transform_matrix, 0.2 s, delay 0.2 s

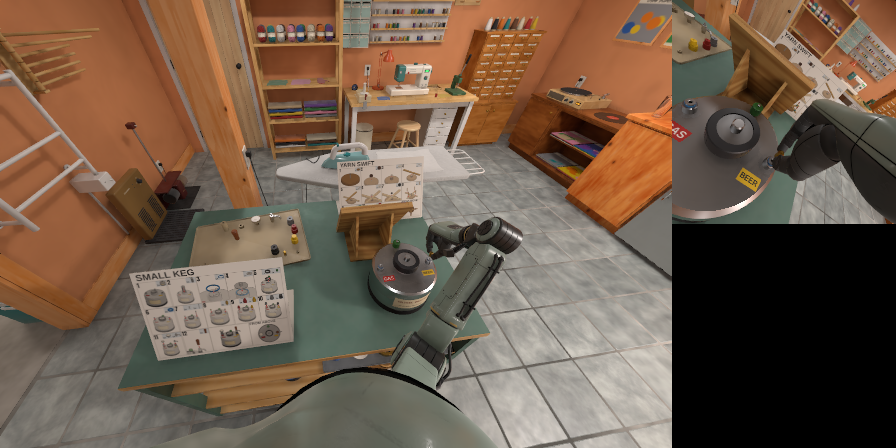R 675 -103 197, 4 3 -100, 83 55 5, 0, tips 20 43 149, 22 69 150, 8 53 78, -13 51 69. Base. Head 21 45. Camera 106 29 817, 66 25 -71, 36 -93 0
matrix: -0.550 0.834 0.039 0.675 0.835 0.549 0.026 -0.103 0.000 0.047 -0.999 0.197; gripper: 0.000; thumb: 0.020 0.043 0.149; index: 0.022 0.069 0.150; middle: 0.008 0.053 0.078; ring: -0.013 0.051 0.069
base: 0.000 0.000 0.000
head: 0.368 0.787

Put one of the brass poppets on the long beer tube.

matrix: -0.550 0.834 0.040 0.675 0.835 0.549 0.026 -0.104 0.000 0.047 -0.999 0.185; thumb: 0.021 0.050 0.147; index: 0.023 0.063 0.148
base: 0.000 0.000 -0.001
